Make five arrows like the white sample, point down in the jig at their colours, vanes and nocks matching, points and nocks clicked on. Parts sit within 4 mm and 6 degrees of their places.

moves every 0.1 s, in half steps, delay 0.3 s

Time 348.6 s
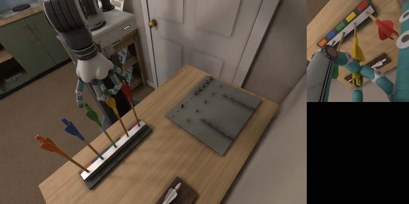C550 R447593338504600494567493426005t500492628i599468640m506507631r491511633l411471645e418475422

Rt499499504r505492493
R499502501
R497498503
R497494503
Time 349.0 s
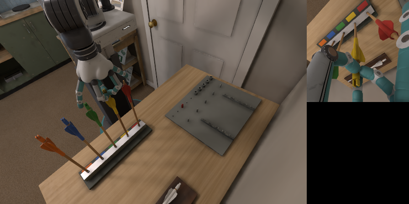C550 R447593338504600494567493426006t500492628i599468640m505508631r491512633l411471645e418475422

R499492501501498501500m497498498r506491492
hold
Rt499503498m497499498
hold
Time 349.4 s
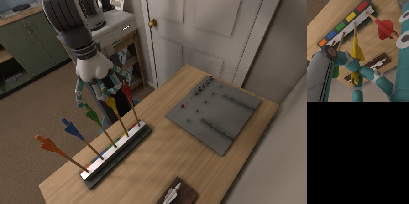C550 R447592338504600495568493427006t500490632i599468640m505507630r491511632l411471645e418475423

Rr505494495
R497498500
R496494502
R497490503499502499500
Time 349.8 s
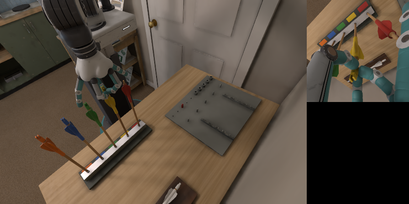C550 R447592338504600495568494427005t500489633i599468640m505507630r492510631l411471645e418475423

R499488501
R499490501m498500499
hold
hold
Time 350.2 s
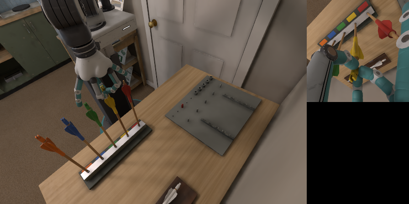C550 R447591338504600495567493426005t500489633i599468640m505507630r492510631l411471645e417474424

hold
Rt499504497
R497494500
R497486500
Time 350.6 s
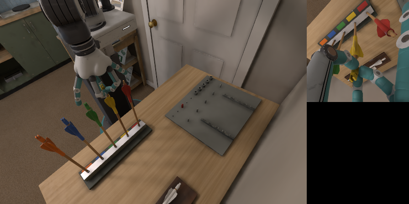C550 R447590338504600495567493426006t500489633i599468640m505507630r492510631l411471645e417474424

R499480499
R500478497
R498484496
R499492499
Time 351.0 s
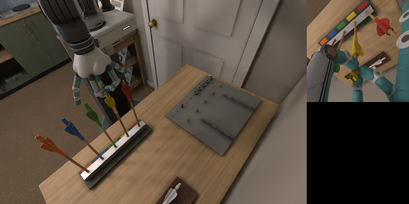C550 R447588338504600495567493426006t500489633i599468640m505507630r492510631l411471645e417474425

Rt499505496
hold
hold
R498504506506492502500
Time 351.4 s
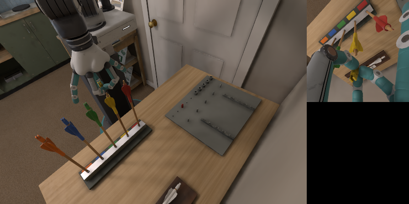C550 R447586337504600495567493426006t500489633i599468640m505507630r492510631l411471645e417474425

R498510509509482505500
R499514507509478508500m498500500r504494496
R499516507510478509500
R499514504507484507500
